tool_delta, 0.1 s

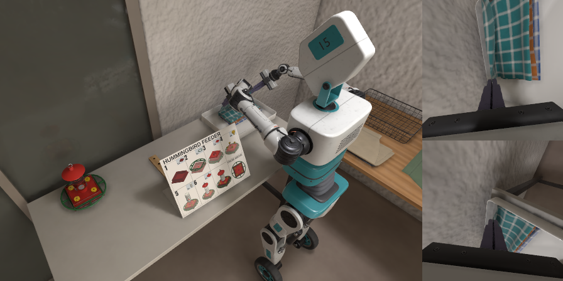R 269 1016 1542, -69 71 13, 50 60 -63, 2. L 82 1004 1383, -35 81 47, 51 59 -63, 2. Base. Camera 1120, 0 69 72, 100 0 0

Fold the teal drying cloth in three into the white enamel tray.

R500509499499501500498 L501511500498500500498
